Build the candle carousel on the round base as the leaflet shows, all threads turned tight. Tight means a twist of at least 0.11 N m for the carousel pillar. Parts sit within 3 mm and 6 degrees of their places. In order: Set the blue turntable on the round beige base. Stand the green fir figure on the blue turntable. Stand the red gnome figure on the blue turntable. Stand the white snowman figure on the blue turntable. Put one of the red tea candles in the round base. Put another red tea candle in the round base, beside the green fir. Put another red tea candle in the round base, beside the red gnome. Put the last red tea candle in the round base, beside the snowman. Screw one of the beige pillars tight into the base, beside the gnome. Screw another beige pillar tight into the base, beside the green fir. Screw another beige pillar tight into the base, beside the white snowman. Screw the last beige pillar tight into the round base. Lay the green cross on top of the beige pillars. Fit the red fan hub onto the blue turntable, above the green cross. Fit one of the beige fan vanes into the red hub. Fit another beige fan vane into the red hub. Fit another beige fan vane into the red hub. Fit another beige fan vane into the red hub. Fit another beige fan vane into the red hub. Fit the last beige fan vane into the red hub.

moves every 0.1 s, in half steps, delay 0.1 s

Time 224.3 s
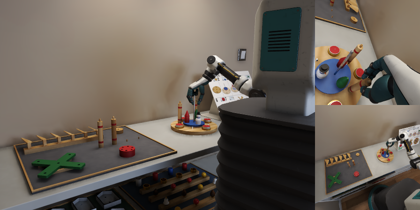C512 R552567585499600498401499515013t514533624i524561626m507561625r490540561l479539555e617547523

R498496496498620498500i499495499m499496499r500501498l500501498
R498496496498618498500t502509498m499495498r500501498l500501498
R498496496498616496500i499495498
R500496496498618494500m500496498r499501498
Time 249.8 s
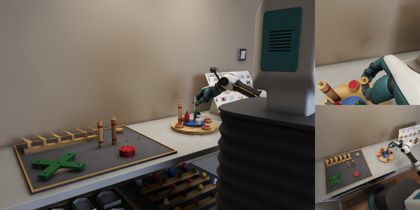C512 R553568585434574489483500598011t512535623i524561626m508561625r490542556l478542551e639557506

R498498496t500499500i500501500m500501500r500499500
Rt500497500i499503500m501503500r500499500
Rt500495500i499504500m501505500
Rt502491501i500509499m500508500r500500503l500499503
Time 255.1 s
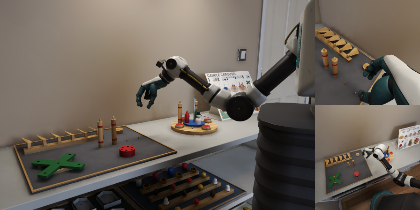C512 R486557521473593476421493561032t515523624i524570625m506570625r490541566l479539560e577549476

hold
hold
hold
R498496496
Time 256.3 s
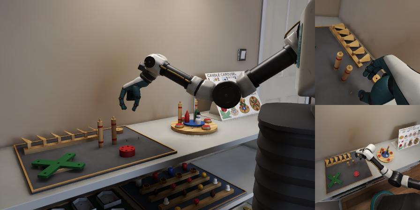C512 R470558513488598486410495544032t515523624i524570625m506570625r490541566l479539560e560535469

R438504463517480489500
R455508472514484491500
R475506483
hold
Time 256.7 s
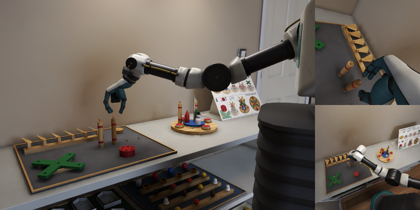C512 R455560505500600499404500528032t515523624i524570625m506570625r490541566l479539560e551521467

hold
hold
hold
hold
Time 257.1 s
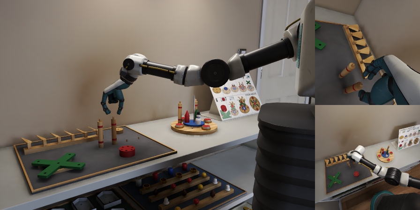C512 R454561505500600499404500527032t515523624i524570625m506570625r490541566l479539560e550519467

R504496496
hold
hold
hold
R502516498502498500500
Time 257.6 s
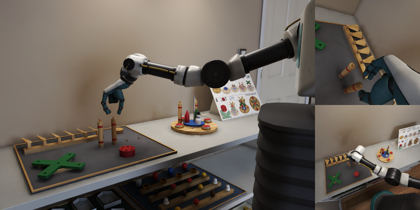C512 R454561505500600500404500527032t515523624i524570625m506570625r490541566l479539560e550519467

R500536498
R502548498
R502542498
R502528498t500504500i500498500m500498500r500500499l500500499
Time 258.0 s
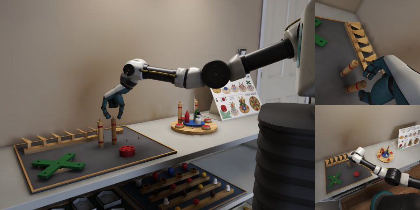C512 R454567505500600500403500526032t515523624i524570625m506570625r490541566l479539560e550520467

R502512498t500503500l501500500
Rt500503500i500498500
Rt500499500
Rt499500500m500499500
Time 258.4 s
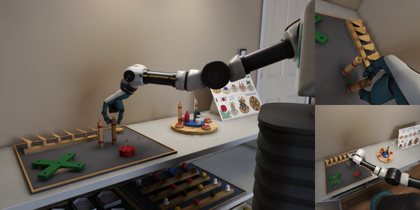C512 R454571505500600500403500526027t515526624i524567625m506568625r490540566l479539559e550520467

Rt499503500i500495500m500495500
hold
Rt500504500i500495500m500495500
Rt500503500i500495500m500495500
Rt500503500i500495500m500495500
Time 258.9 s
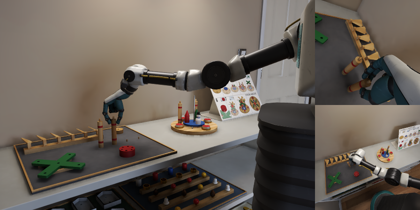C512 R454571505500600500403500526018t515530624i524562625m506563625r490540566l479539559e550520467

Rt500503500i500494500m500495500
R502498496t501500500i500499500m500499500
Rt501505499i499498499m500498499l500500499
R502498496t501510497i499497498m500497498r500500497l500500498
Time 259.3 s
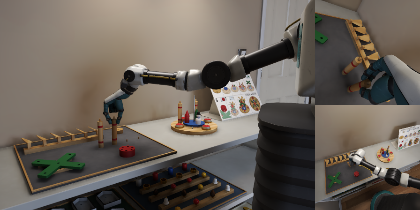C512 R454571505500600500403500526015t515529625i524559626m506560626r490540566l479539559e550520467

Rt501512497i499495498m500496498l500500497
Rr500500497
Ri499494498m499495498r500500497l501500497
Rm499494498
Rr500500497l501501498
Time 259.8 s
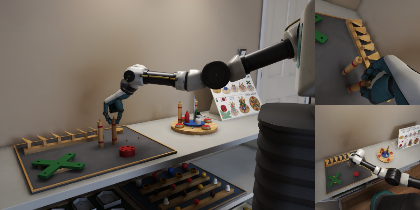C512 R454571505500600500403500526012t515532624i524559625m506559625r490540562l479539556e550520467

Rt500511497m500495498r500500497l500500498
R502492498
R504474498r499501497l500501498
R510454502500498500500
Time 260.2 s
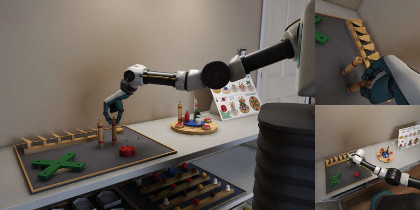C512 R454571505500600500403500526012t515532624i524559625m506559625r491540559l479539553e550520467

R535450512500490500500
R561460527500482500500r500501499l500501499
R586476540500474500500
R598484545500470500500
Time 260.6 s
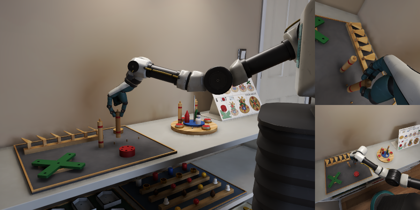C512 R460563508500600500402500520012t515532624i524559625m506559625r490541557l479541552e554527468

R609492551500466498500r500502499l500501500
R611496551500464498500
R609498551498464498500
R609498551498464498500
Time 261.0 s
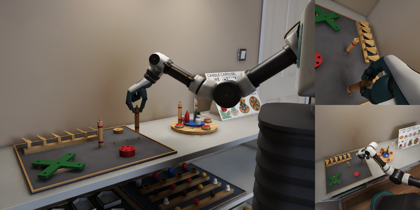C512 R480561518500600501400500499012t515532624i524559625m506559625r490543556l478542551e566539477

R609496551498464500500
R609496551500464500500
R611496551500464500500
R611496551498464498500
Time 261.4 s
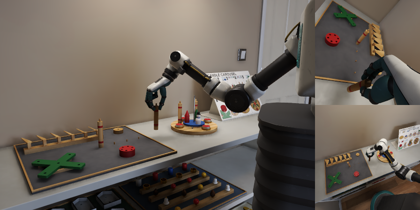C512 R501561528499600501403500475012t515532624i524559625m506559625r490543556l478542551e582544492

R611496553498464498500
R609496553498466498500
R609498553498466500500
R607498551498466500500
